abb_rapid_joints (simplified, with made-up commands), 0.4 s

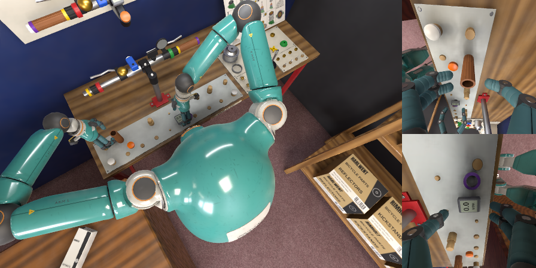R joints 131 49 -111 130 -83 45 100, 330 -27 53, 0 18 -98, -100 -1 0, 75, tips 0 -47 146, 12 46 147, -12 46 147. L joints 117 102 -105 122 -62 62 34, 391 288 103, 0 -35 -94, 100 1 0, 52, tips 0 35 132, 12 -34 134, -12 -34 134. Torso joints 441. Base. Camera -67 134 932, 28 -21 -94, -54 -84 3
T_ROB_R: MoveAbsJ [131.2,48.7,-110.7,129.7,-83.4,45.1,100.0], v10, fine, tool0;
T_ROB_R: g_MoveTo 75.4;
T_ROB_R: Set_thumb [0.0,-46.8,145.6];
T_ROB_R: Set_index [11.5,45.7,146.8];
T_ROB_R: Set_middle [-11.5,45.7,146.6];
T_ROB_L: MoveAbsJ [116.8,101.7,-104.7,121.6,-62.2,61.8,33.9], v10, fine, tool0;
T_ROB_L: g_MoveTo 52.1;
T_ROB_L: Set_thumb [0.0,35.1,132.4];
T_ROB_L: Set_index [11.5,-34.2,133.6];
T_ROB_L: Set_middle [-11.5,-34.1,133.5];
Set_torso [441.3];
Set_base [0.0,0.0,0.0];

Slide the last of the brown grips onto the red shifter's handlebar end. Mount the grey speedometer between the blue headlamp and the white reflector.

T_ROB_R: MoveAbsJ [130.5,47.9,-111.2,129.8,-85.0,44.6,101.3], v10, fine, tool0;
T_ROB_R: g_MoveTo 74.6;
T_ROB_R: Set_thumb [0.0,-46.1,145.5];
T_ROB_R: Set_index [11.5,45.9,147.0];
T_ROB_R: Set_middle [-11.5,45.7,146.7];
T_ROB_L: MoveAbsJ [115.7,100.7,-105.1,122.3,-63.3,59.9,34.7], v20, fine, tool0;
T_ROB_L: g_MoveTo 42.7;
T_ROB_L: Set_thumb [0.0,26.1,129.4];
T_ROB_L: Set_index [11.5,-26.2,130.6];
T_ROB_L: Set_middle [-11.5,-26.1,130.5];
